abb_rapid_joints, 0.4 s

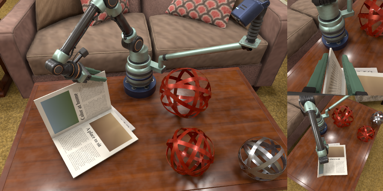R joints 5 22 102 106 17, 240 -21 709, -77 7 -64, 27 93 -23, 33. Camera 753 572 1314, -59 -43 -69, -58 82 -1
MoveAbsJ [5.0,21.6,102.5,106.3,17.3], vmax, fine, tool0;
g_MoveTo 32.9;

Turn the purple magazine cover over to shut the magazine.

MoveAbsJ [-11.0,29.2,94.7,106.6,40.0], vmax, fine, tool0;
